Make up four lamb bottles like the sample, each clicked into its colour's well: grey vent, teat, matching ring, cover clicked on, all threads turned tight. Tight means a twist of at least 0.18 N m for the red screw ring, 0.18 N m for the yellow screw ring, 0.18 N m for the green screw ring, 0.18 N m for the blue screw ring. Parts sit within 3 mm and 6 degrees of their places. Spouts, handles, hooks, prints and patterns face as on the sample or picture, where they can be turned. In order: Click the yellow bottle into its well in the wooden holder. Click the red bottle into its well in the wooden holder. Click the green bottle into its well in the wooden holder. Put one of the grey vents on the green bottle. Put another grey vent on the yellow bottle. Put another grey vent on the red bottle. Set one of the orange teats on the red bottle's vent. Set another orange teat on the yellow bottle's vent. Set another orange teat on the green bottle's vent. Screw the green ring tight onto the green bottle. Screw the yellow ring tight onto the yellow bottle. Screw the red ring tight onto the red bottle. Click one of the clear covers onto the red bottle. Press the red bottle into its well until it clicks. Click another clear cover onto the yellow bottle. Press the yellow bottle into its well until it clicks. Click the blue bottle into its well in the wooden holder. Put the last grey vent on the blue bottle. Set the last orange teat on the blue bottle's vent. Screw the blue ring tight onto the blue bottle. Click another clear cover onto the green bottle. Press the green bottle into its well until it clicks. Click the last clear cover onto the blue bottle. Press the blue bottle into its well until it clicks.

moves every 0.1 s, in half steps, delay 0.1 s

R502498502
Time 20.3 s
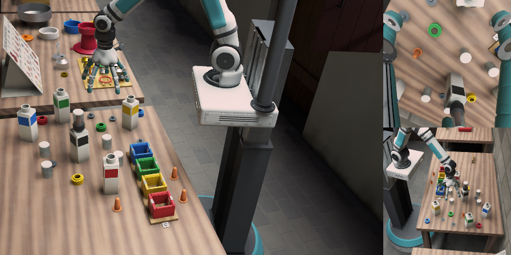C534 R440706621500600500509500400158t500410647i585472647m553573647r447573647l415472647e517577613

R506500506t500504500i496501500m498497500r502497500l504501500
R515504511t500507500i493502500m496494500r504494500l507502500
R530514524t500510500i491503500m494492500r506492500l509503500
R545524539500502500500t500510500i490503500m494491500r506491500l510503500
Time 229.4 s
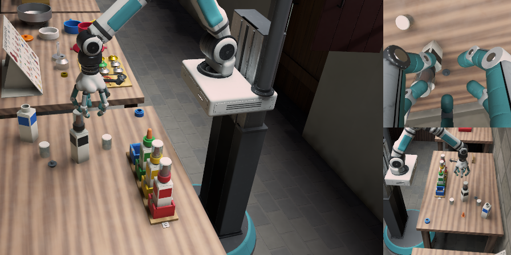C534 R431705569501600499425500434056t500464646i534489647m521529647r479529647l466489647e503584607

R392508556500510502500
R392508558500510502500
R394506558500510502500
R394508556500512502500
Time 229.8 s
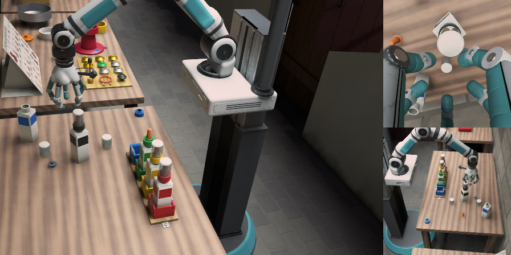C534 R404707582501600500419500441056t500464646i534489647m521529647r479529647l466489647e489595609

R394506556500512502500
R395508554502510502500
R399506553502508502500
R406506548500508502500
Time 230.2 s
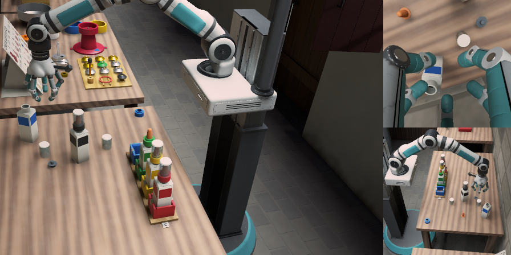C534 R380709594501600500415501447056t500464646i534489647m521529647r479529647l466489647e474611613

R419512542500510502500
R433524535500508502500
R455542524500508502500
R479562513500508502500
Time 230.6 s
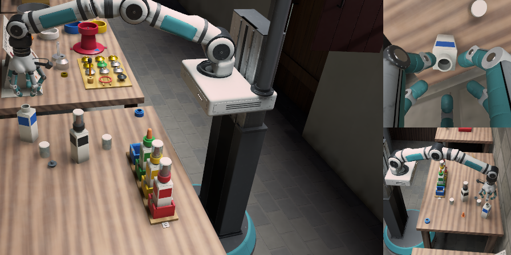C534 R365715602501600500412501453056t500464646i534489647m521529647r479529647l466489647e464632616

R495556503
R500538500500504502500
R502518500
hold
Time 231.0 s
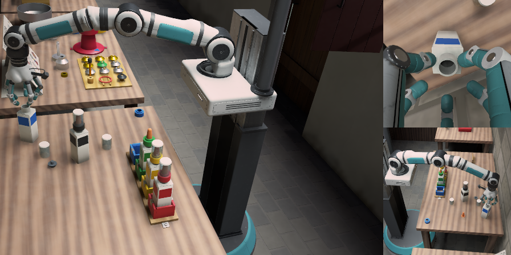C534 R364724602500600499410500456056t500464646i534489647m521529647r479529647l466489647e463638616

hold
hold
hold
R504506501t500502500i498501500m498498500r502497500l503501500
R504516501t500505500i496502500m497495500r503495500l505502500
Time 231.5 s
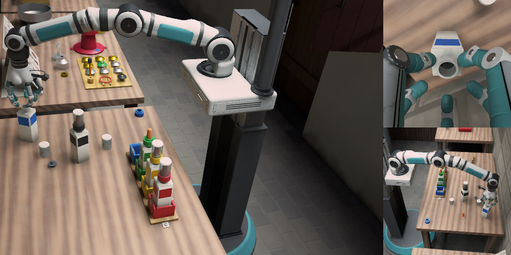C534 R364725602500600499410500456056t500464646i534489647m521529647r479529647l466489647e463638616

R504528501i496502500r503495500l505502500
R504534501t500505500i495502500m497495500r503495500l505502500
R504528501t500505500i495501500m496495500r504495500l506502500
R502518500t500505500i495501500l506502500
